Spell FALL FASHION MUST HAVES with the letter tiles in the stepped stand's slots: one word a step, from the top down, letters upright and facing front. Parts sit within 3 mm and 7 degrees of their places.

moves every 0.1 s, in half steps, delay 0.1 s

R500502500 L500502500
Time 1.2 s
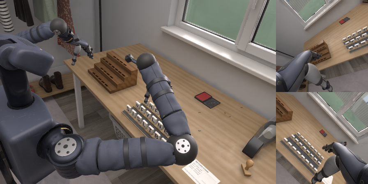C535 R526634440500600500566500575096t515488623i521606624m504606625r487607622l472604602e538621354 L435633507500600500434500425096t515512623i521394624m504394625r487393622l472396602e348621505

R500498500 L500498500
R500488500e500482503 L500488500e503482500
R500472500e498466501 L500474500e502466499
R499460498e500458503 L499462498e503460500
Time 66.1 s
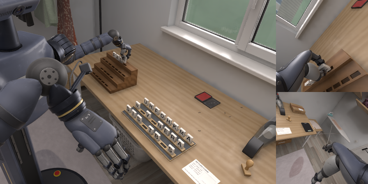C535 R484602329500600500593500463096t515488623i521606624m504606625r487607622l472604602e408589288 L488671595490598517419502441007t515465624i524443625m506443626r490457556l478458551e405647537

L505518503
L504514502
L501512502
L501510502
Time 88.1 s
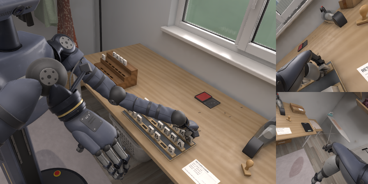C535 R484602329500600500593500463096t515488623i521606624m504606625r487607622l472604602e408589288 L582707448507600505420508441009t515467625i524443626m506443626r490460566l479460559e483656461

Lt501485495i499507497m500507496
L500498500r500500497
L500492500t501485495i498508497m499508496r500500497l501499498
L500488500m499508497l501499498
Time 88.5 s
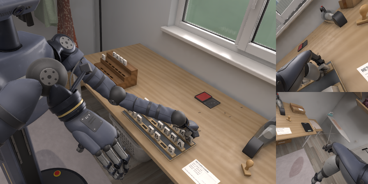C535 R484602329500600500593500463096t515488623i521606624m504606625r487607622l472604602e408589288 L582707448506600505420508441007t515465624i524443625m507443625r490460563l479460556e483656461

L500486500r500500497l500499498
L503480500
L501474502t502485495r500499497l500500498
L500456500
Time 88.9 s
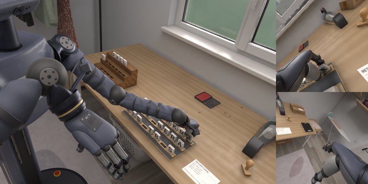C535 R484602329500600500593500463096t515488623i521606624m504606625r487607622l472604602e408589288 L582704448506600505420508441007t515465624i523443625m506443625r490460560l479459554e483656462

L497444503r500499498l500499498
L488436514
L477442532r499499499l500499498
L457458555e476526560
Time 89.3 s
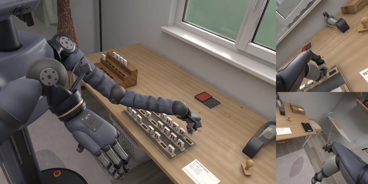C535 R484602329500600500593500463096t515488623i521606624m504606625r487607622l472604602e408589288 L581692449507600505420508441007t515465624i523443625m506443625r490459557l478458552e483656464

L442472575
L435484585r500499499
L434490587
L432494585
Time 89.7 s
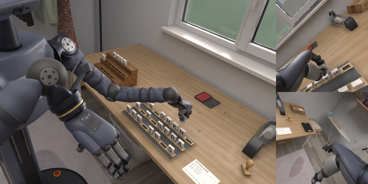C535 R484602329500600500593500463096t515488623i521606624m504606625r487607622l472604602e408589288 L570684464507600505420509441007t515465624i523443625m506443625r490458556l478458551e476664479

L434494587
L434494587
L434492587500500503500
L434492587501500504500
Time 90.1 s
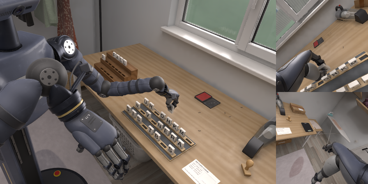C535 R484602329500600500593500463096t515488623i521606624m504606625r487607622l472604602e408589288 L555682482507600505420509441007t515465624i523443625m506443625r490458556l478458550e463669494

L434492587e441498567
L432494585503500503500e437494566
L432492585503500503500e437492558
L435492585504500505500
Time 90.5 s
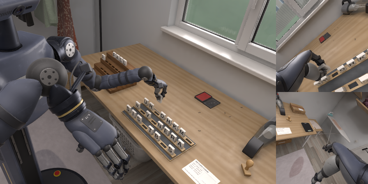C535 R484602329500600500593500463096t515488623i521606624m504606625r487607622l472604602e408589288 L541680501505600506420507441007t515465624i523443625m506443625r490458556l478458550e449670508

L435492585504500505500
L435492585504498505500
L434492584504498505500
L434492584504500505500
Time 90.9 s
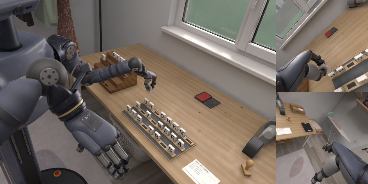C535 R484602329500600500593500463096t515488623i521606624m504606625r487607622l472604602e408589288 L527678520503600508420507441007t515465624i523443625m506443625r490458556l478458550e435668518

L432494585502500506500
L432492585504500505500
L435494585504500505500
L435496585504498505500
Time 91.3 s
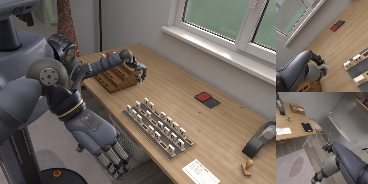C535 R484602329500600500593500463096t515488623i521606624m504606625r487607622l472604602e408589288 L512676539499599510419505441007t515465624i523443625m506443625r490458556l478458550e421666522

L434496587504498505500e448482516
L435498585504500505500
L435500585504500505500
L434500587504500505500
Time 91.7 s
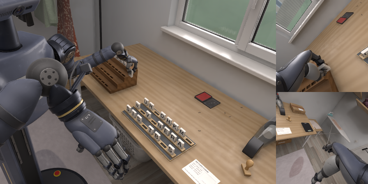C535 R484602329500600500593500463096t515488623i521606624m504606625r487607622l472604602e408589288 L498674558496599512419504441007t515465624i523443625m506443625r490458556l478458550e409663524

L434500587504500505500
L435502585504498505500
L435502585
L435502585503500503500
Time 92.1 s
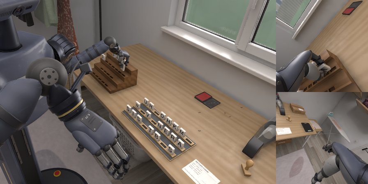C535 R484602329500600500593500463096t515488623i521606624m504606625r487607622l472604602e408589288 L484674577493599515420503441007t515465624i523443625m506443625r490458556l478458550e401660526

L434502587
L436502587504500502500
L436502587
L435502585
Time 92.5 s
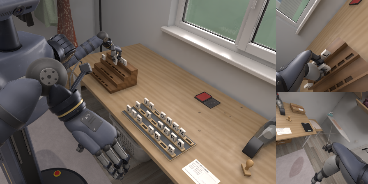C535 R484602329500600500593500463096t515488623i521606624m504606625r487607622l472604602e408589288 L470674596491598516419502441007t515465624i523443625m506443625r490458556l478458550e396656528

L435502582
L443506573
L455512559
L472518538
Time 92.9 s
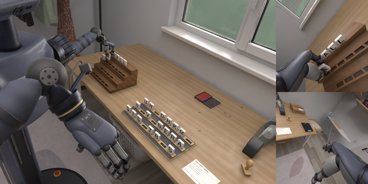C535 R484602329500600500593500463096t515488623i521606624m504606625r487607622l472604602e408589288 L456675613491598516419503441007t515465624i523443625m506443625r490458556l478458550e395651532

L485520520t501485495i499507498r500499500
L493520508
L497516503
L498510501
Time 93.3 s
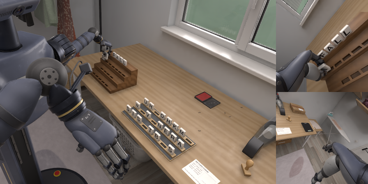C535 R484602329500600500593500463096t515488623i521606624m504606625r487607622l472604602e408589288 L452678619491598517419503441007t515465624i524443626m506443625r490457556l478458550e396650533

hold
hold
hold
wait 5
L504514502498502501500
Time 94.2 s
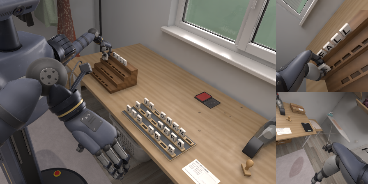C535 R484602329500600500593500463096t515488623i521606624m504606625r487607622l472604602e408589288 L452679619491598517419503441007t515465624i524443626m506443625r490457556l478458550e396650533

L508524504
L507524505499502498500
L504518505
L503514503
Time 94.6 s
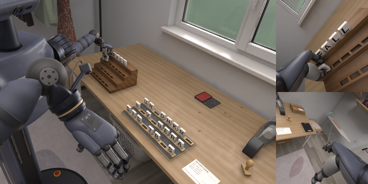C535 R484602329500600500593500463096t515488623i521606624m504606625r487607622l472604602e408589288 L453683620491598516419502442007t515465624i524443626m506443625r490457556l478458550e397650533

L503512500
L502510499
L502508499
L498508501497500497500
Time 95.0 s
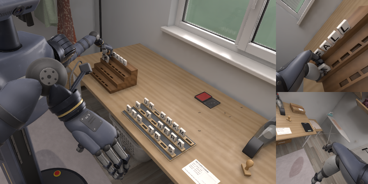C535 R484602329500600500593500463096t515488623i521606624m504606625r487607622l472604602e408589288 L454685620492598516419502442007t515465624i524443626m506443625r490457556l478458550e398651533

L497510503492500493500
L495514507487500490500
L493516508482500487500
L495514507483500488500
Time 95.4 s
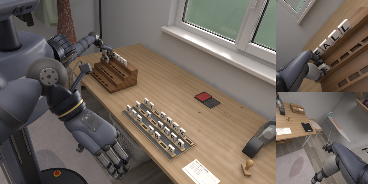C535 R484602329500600500593500463096t515488623i521606624m504606625r487607622l472604602e408589288 L453687621496599511419503442007t515465624i524443626m506443625r490457556l478458550e400651533

L497512505488500492500
L497508503493500495500
hold
hold
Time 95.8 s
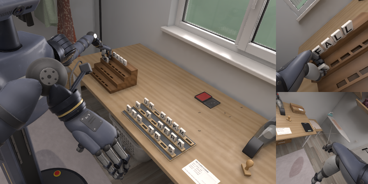C535 R484602329500600500593500463096t515488623i521606624m504606625r487607622l472604602e408589288 L453689621503600501419503442007t515465624i524443626m507443625r490457556l478458550e402649536

hold
Lt501492498i499503499m500504498
Lt500499500i500499500m500501500
Lt500501500i500498500m500498500
Lt500503500i500497500m500497500
Lt500504500i500496500m500496500
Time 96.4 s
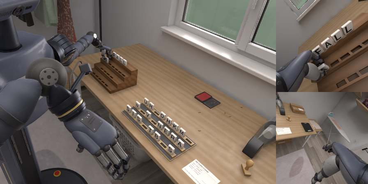C535 R484602329500600500593500463096t515488623i521606624m504606625r487607622l472604602e408589288 L453689621503600501419503442010t515466625i524441626m507442626r490457556l478458550e402649536

Lt500505500i500495500m500494500r500501502l500501501
L501502502t500502500m500494500r500500504l501502505
Lm499494500r500501505l500501504
Lm499493501r500501503l501502504
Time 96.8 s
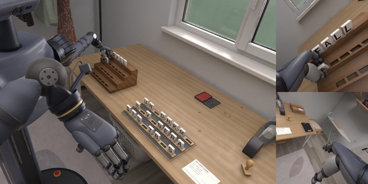C535 R484602329500600500593500463096t515488623i521606624m504606625r487607622l472604602e408589288 L452689621503600501419503442018t515471625i524436626m507439625r490458558l478459552e402649535

Lr500503504l500501504
L503494503t500501500i500499499m500491501l500501504
L504480505m500490502r500501503
L506460501i500499500r500500502
